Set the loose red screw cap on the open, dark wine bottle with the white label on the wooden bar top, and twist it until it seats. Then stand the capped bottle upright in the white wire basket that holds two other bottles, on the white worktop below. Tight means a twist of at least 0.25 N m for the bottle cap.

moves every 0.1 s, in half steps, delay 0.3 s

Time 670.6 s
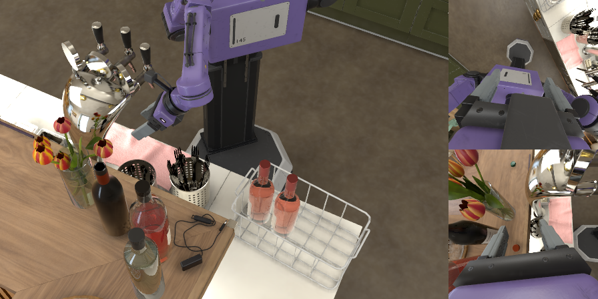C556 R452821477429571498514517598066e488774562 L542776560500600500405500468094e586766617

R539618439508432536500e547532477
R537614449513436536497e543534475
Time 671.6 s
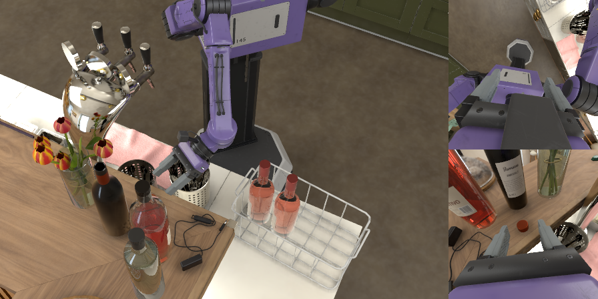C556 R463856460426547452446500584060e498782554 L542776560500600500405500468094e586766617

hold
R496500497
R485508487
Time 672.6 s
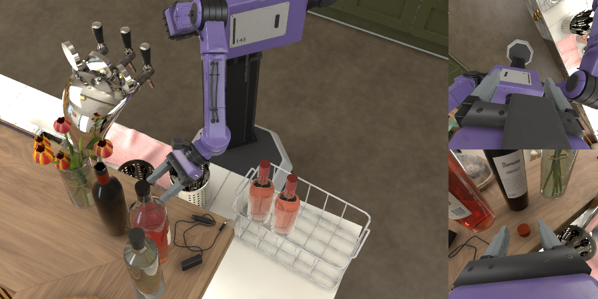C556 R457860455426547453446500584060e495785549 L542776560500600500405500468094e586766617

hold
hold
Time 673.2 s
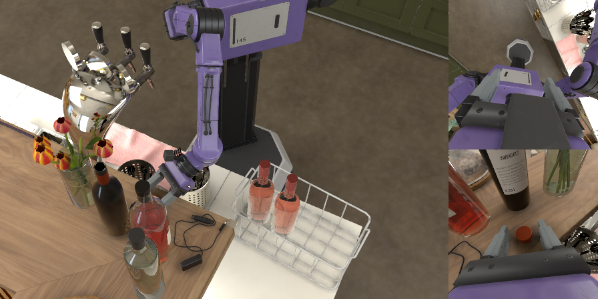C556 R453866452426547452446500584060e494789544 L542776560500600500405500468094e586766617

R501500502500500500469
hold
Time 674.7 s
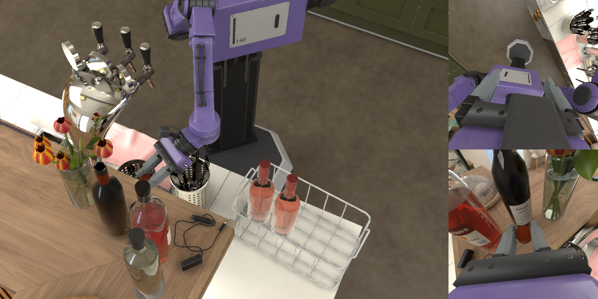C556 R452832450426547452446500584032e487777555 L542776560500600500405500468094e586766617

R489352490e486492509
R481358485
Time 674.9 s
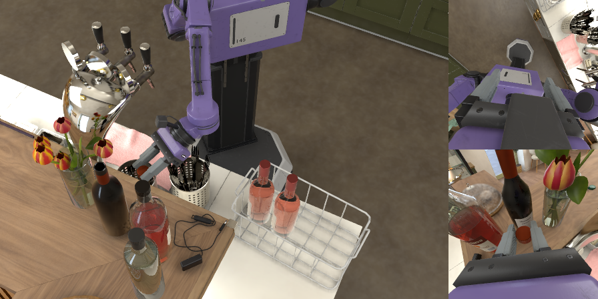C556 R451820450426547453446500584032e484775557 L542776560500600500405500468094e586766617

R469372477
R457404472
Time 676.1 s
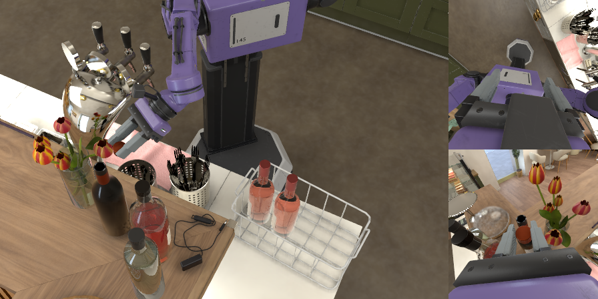C556 R442789443426547452446500584032e478778552 L543776560500600500405500468094e586766617

R459502462477500535500
R464506471481498529500
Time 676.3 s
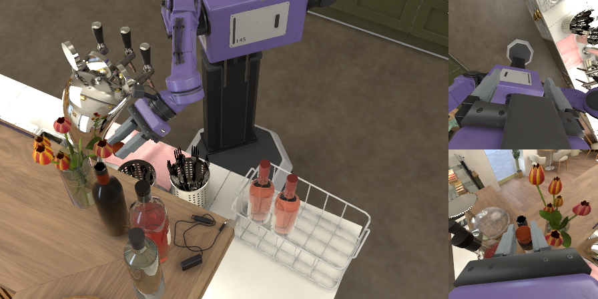C556 R440790442424543451446500584032e478778551 L542776560500600500405500468094e586766617

R469506477486498522500
R475508485
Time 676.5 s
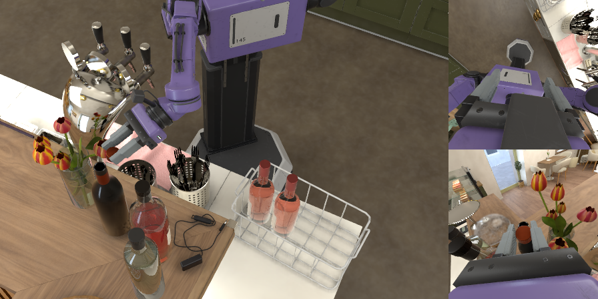C556 R436790438420532449447500584032e479779550 L542776560500600500405500468094e586766617

R479510488
R485508492
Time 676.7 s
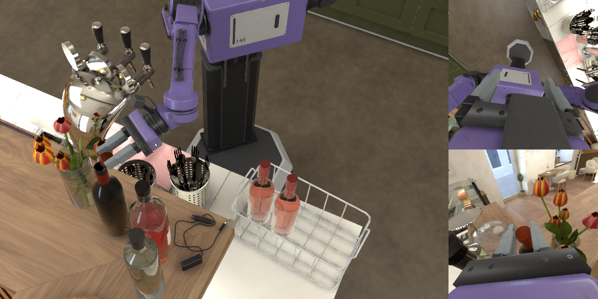C556 R434790436418524447446500584032e480780549 L542776560500600500405500468094e586766617

R488508493
R493506495504500494500
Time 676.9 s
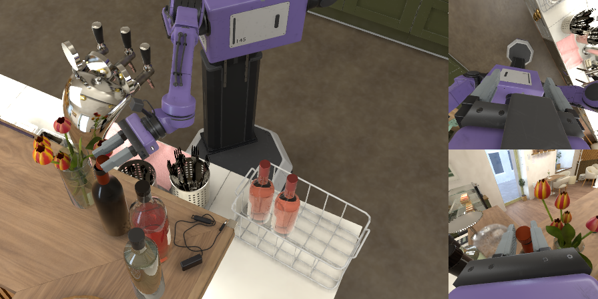C556 R432791436418521447446500584032e480781549 L542776560500600500405500468094e586766617

R494508496509500487500
R494510496516500477500
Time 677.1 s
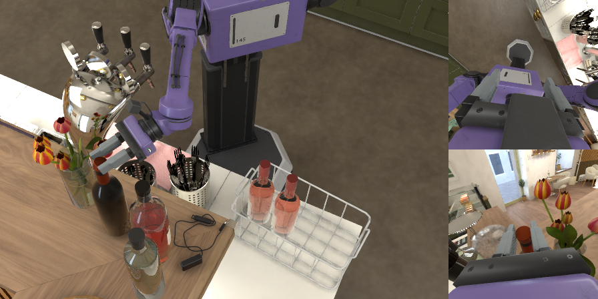C556 R431792435418521447446500584032e479781548 L542776560500600500405500468094e586766617

R495512498519500471500
R496514497520500468500
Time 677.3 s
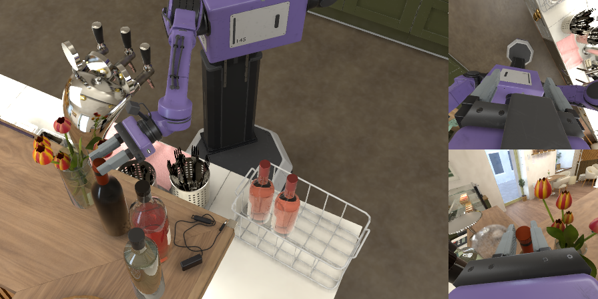C556 R431792434418522447446500584032e479782548 L543776560500600500405500468094e586766617

R497516499519500471500
R497512499512500479500
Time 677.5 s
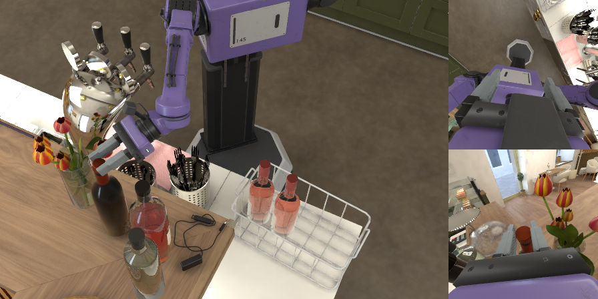C556 R430793434420532449446500584032e475783546 L543776561500600500405500468094e586766617

R500510500
hold
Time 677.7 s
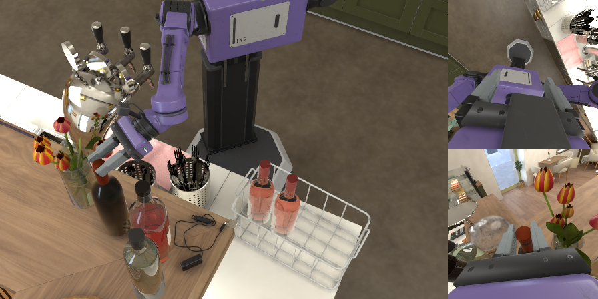C556 R430794434423542451446500584032e473784544 L542776560500600500405500468094e586766617

hold
hold
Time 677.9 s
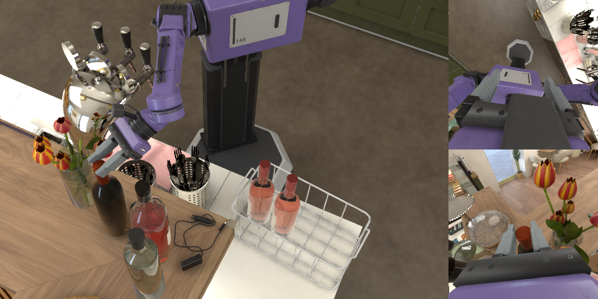C556 R430795434425546452446500584032e472785543 L542776560500600500405500468094e586766617

R499504498502500499500
hold
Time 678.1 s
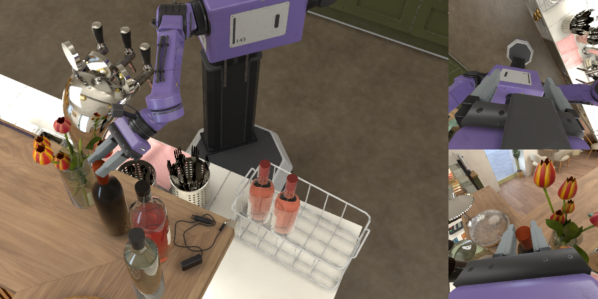C556 R430795434425546452446500584032e472785543 L542776561500600500405500468094e586766617

hold
hold
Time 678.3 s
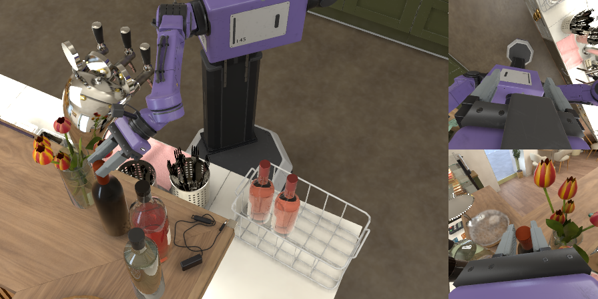C556 R430795434425546452446500584032e472785543 L543776560500600500405500468094e586766617

R500504500501500497522
hold
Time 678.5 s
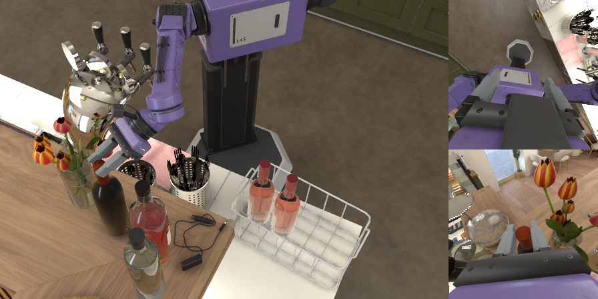C556 R430795434425546452446499584032e472785543 L542776561500600500405500468094e586766617

R499502498499500498500
hold
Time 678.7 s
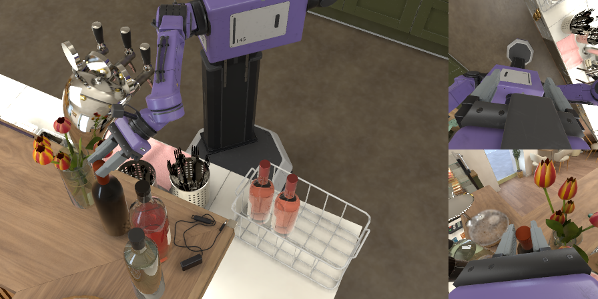C556 R430795434425546452446499584032e472785543 L542776561500600500405500468094e586766617

R498500501497502504500
R496508502495506507500
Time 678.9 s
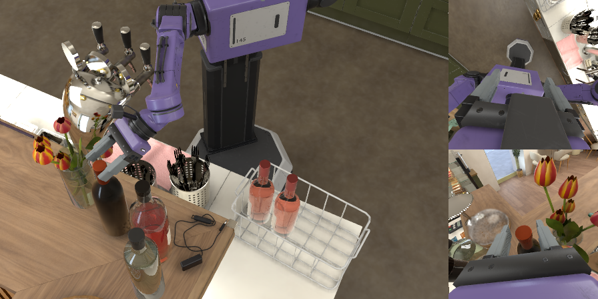C556 R430796434426547452446499584054e471785543 L542776560500600500405500468094e586766617

R491516500494510514500
R488526497490516520500e532514489
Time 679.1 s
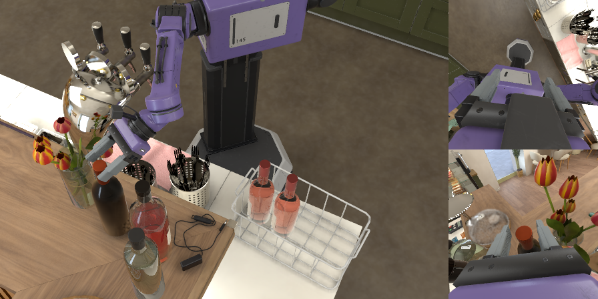C556 R430796434426547452446500584054e471785543 L542776560500600500405500468094e586766617

R484532494488520526500e541526483
R484538494485522529500
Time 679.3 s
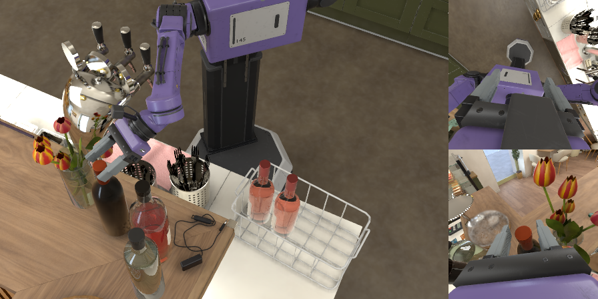C556 R430797434423544453448500585054e472785543 L542776561500600500405500468094e586766617

R485538496484522532500
R486536498484522532500
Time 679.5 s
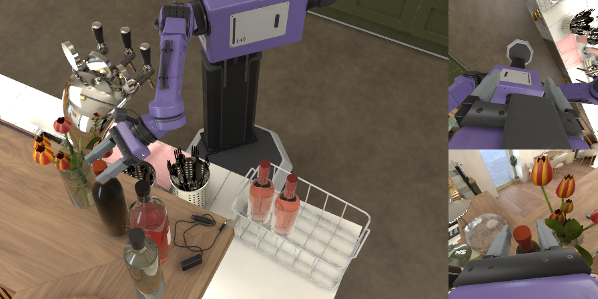C556 R428799434418537456452499588054e475787541 L542776560500600500405500468094e586766617

R487532500487520528500
R488524499489516523500
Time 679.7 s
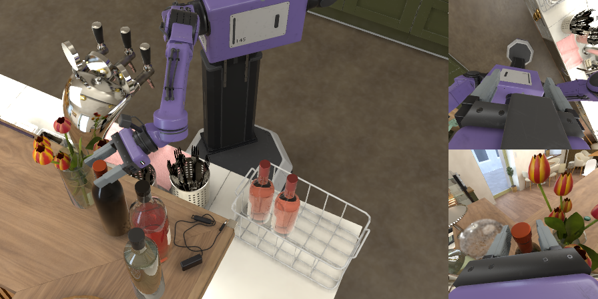C556 R427801433414531459456499590054e477788540 L542776560500600500405500468094e586766617

R491516500492510515500
R496510500495506509500
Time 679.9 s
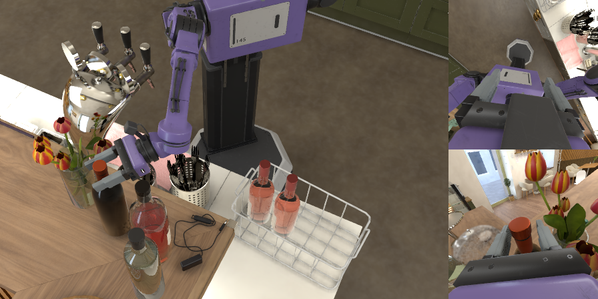C556 R426805433409520464463499593054e481794537 L542776560500600500405500468094e586766617

hold
hold
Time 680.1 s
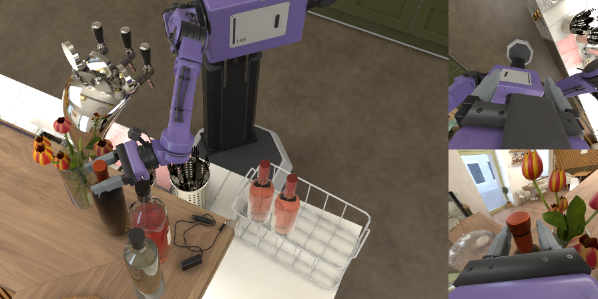C556 R425807433407514467467500594054e482796535 L542776560500600500405500468094e586766617

hold
hold
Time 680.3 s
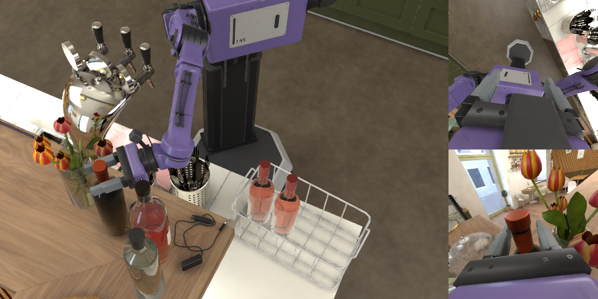C556 R425807433406512468468500595054e483797535 L542776560500600500405500468094e586766617

R500498500500500500460
R500498500500500500460
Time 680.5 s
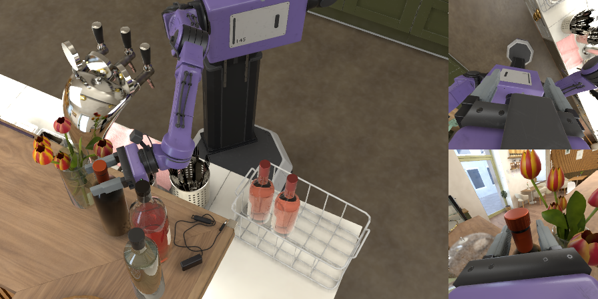C556 R425807433406512468468500595054e483797534 L542776560500600500405500468094e586766617

R500498500500500500460
R500500500500500500490
R500500500500500500490
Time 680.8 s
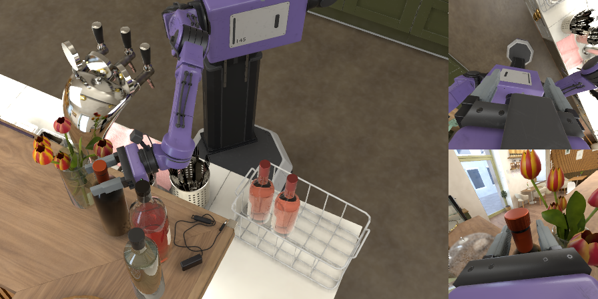C556 R425807433406512468468500595034e483797534 L542776560500600500405500468094e586766617

R500500500500500500490
hold
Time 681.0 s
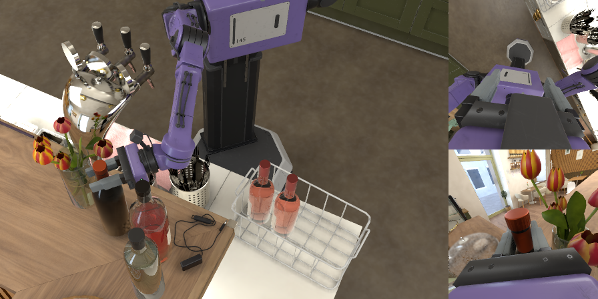C556 R425807433406512468468500595033e483798534 L542776560500600500405500468094e586766617

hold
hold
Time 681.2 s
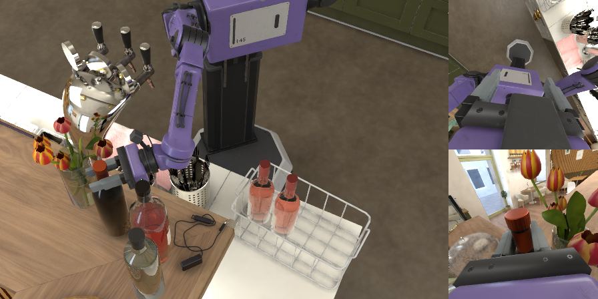C556 R425807433406512468468500595033e483798534 L542776560500600500405500468094e586766617

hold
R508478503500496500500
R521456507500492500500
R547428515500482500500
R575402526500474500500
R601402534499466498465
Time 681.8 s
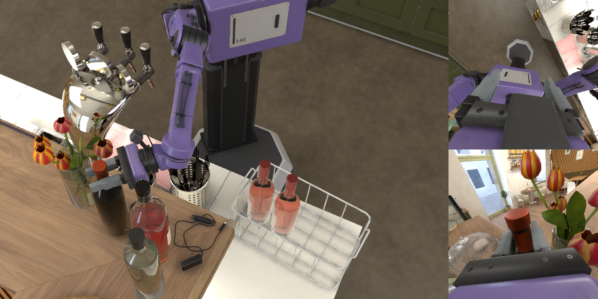C556 R425807433406512468468500595033e483797534 L542776560500600500405500468094e586766617

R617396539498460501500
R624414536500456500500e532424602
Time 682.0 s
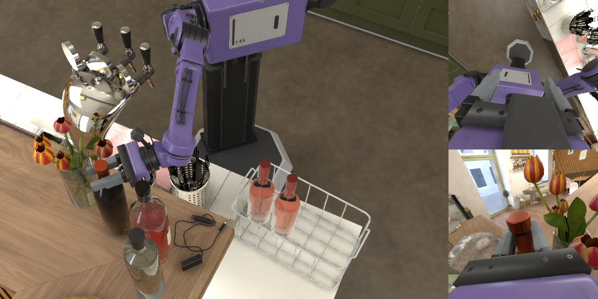C556 R427803433407512465464500593035e484794537 L542776559500600500405500468094e586766617

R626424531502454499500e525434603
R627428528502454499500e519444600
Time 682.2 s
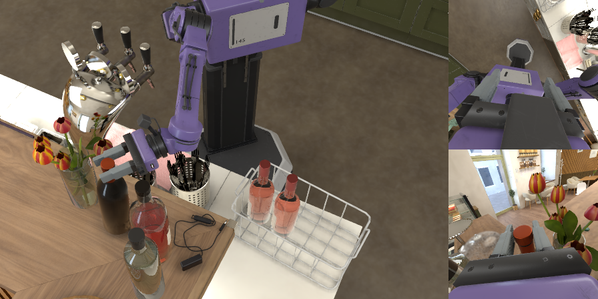C556 R436793436412512454454500589039e487784547 L542776560500600500405500468094e586766617

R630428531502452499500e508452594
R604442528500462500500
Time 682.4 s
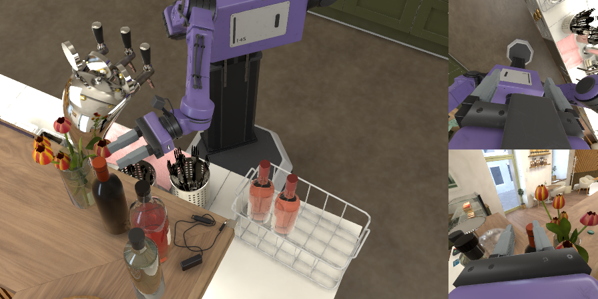C556 R446786439418511444444500583031e490778555 L543776561500600500405500468094e586766617

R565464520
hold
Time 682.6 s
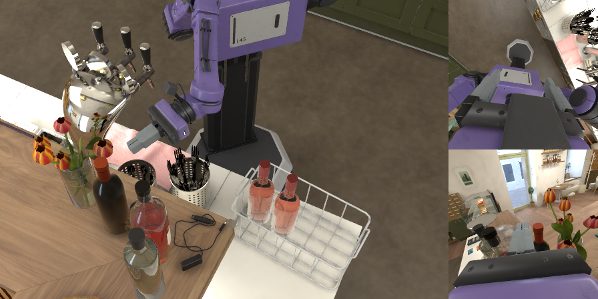C556 R456780441426512434434500575000e491774563 L542776560500600500405500468094e586766617

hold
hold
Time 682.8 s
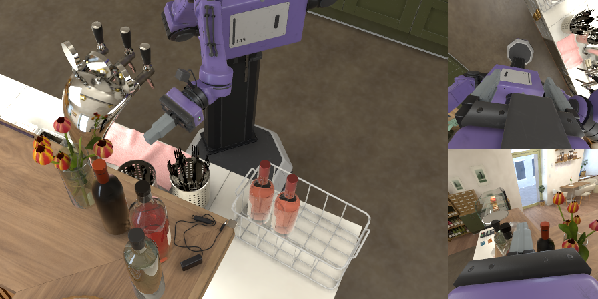C556 R463776443432512427427500568000e491772566 L542776560500600500405500468094e586766617

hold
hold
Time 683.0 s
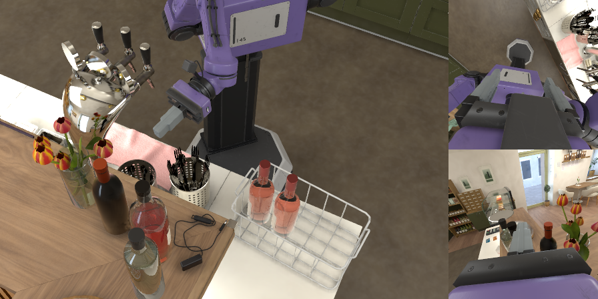C556 R467774444435512425424500565000e491772568 L543776561500600500405500468094e586766617

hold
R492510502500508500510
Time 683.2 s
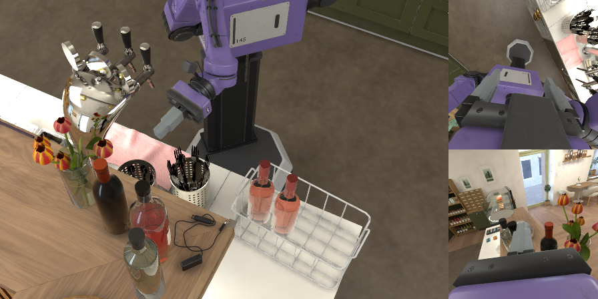C556 R467775443435512425424500565000e491772568 L542776560500600500405500468094e586766617

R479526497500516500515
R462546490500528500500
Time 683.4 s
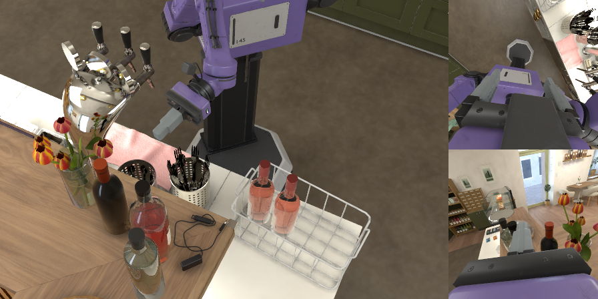C556 R467775443435512425424500565000e491772568 L542776560500600500405500468094e586766617

R451560486500536500511
R445568487500544500500
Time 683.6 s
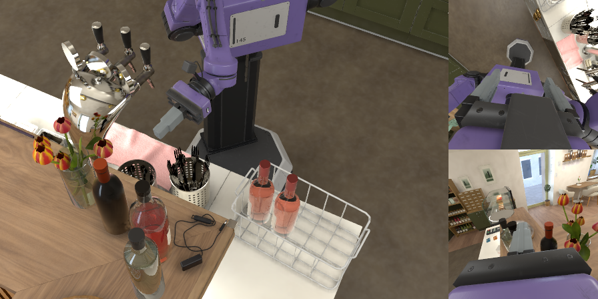C556 R466775444434512426425500566015e492772567 L543776561500600500405500468094e586766617

R441574488500548500511
R440576491500550500500
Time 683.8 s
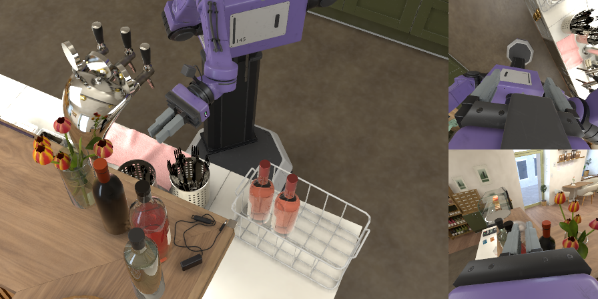C556 R463779443429512431430500572026e493775563 L542776561500600500405500468094e586766617

R438578490500550500510
R435578489500550500500
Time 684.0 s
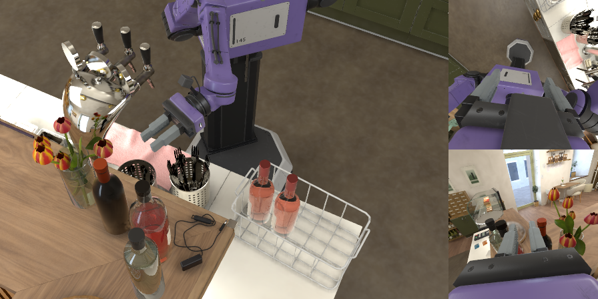C556 R459784442421512440439500580037e495779557 L542776560500600500405500468094e586766617

R429576485500546500503
R419566484500538500500
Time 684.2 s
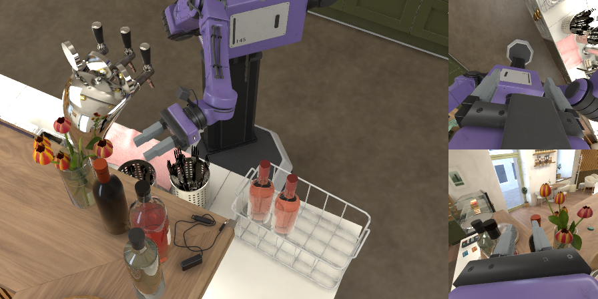C556 R454790441414512451451500587047e495784550 L543776560500600500405500468094e586766617

R412552483498526501500
R409536482
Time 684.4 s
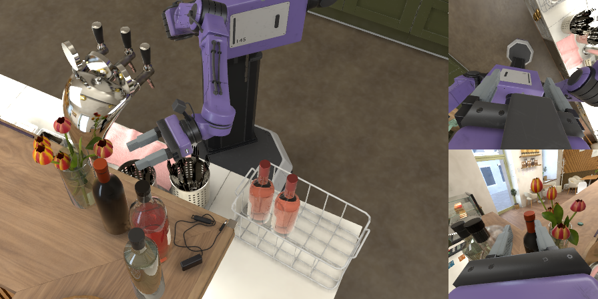C556 R450795441409513460460500592047e495788546 L542776560500600500405500468094e586766617

R412524483
R422516484501502502500
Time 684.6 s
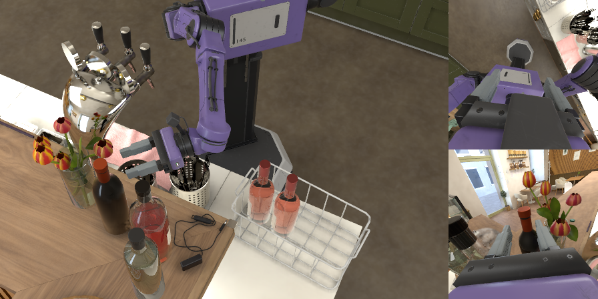C556 R442802439404513474473500596050e490798536 L542776560500600500405500468094e586766617

R434512487
R457508490
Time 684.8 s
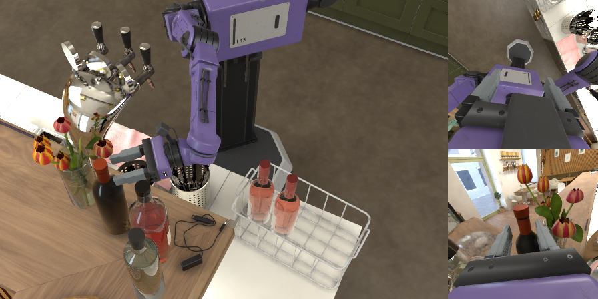C556 R437804438403513477477500597050e488799535 L542776560500600500405500468094e586766617

R477504493500500500500
hold
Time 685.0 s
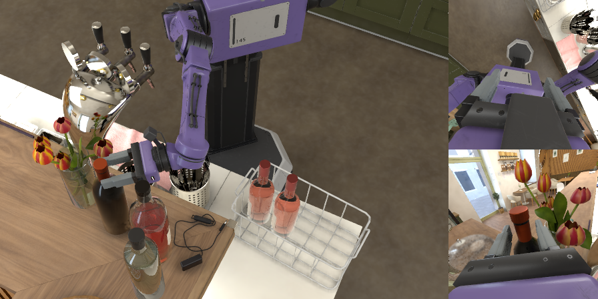C556 R429806436403512478478500598050e483802532 L542776560500600500405500468094e586766617

hold
hold
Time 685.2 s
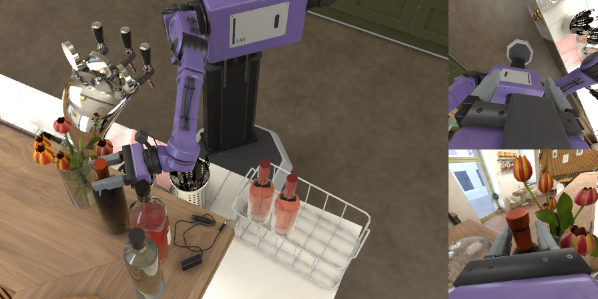C556 R425807435403512478478500598050e481803531 L542776560500600500405500468094e586766617

R501500502500500500460
R500500500500500500460
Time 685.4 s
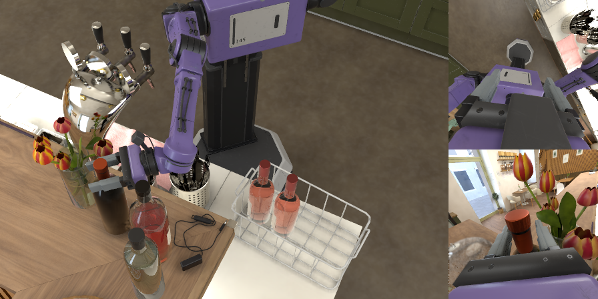C556 R424807435403512478478500598050e481803531 L542776560500600500405500468094e586766617

R500500500500500500467
hold
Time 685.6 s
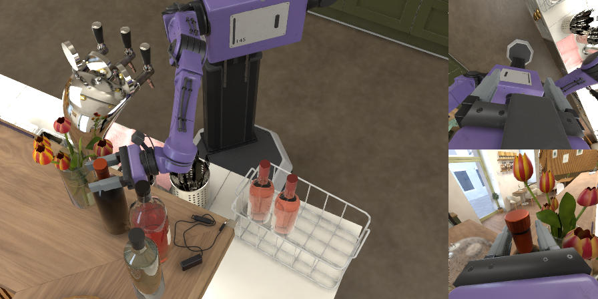C556 R424807435403512478478500598048e481803531 L542776560500600500405500468094e586766617

hold
hold
